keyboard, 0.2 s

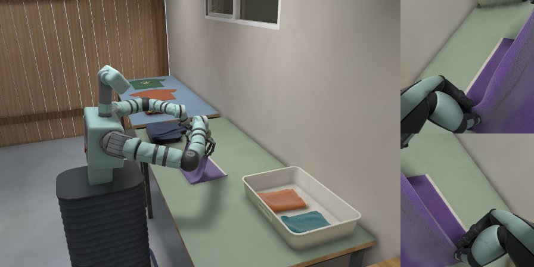R 16 785 1598, -23 97 -9, 80 24 54, 0, tips 11 24 104, 17 35 103, 3 39 106. L -78 807 1801, -22 97 -8, -96 -23 -16, 0, tips 13 -26 104, 18 -39 104, 3 -38 105. Base. Camera 939, -1 38 92, 100 3 0

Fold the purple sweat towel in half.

R> d16 f18 w6 j1 L> d14 f14 w6 j1
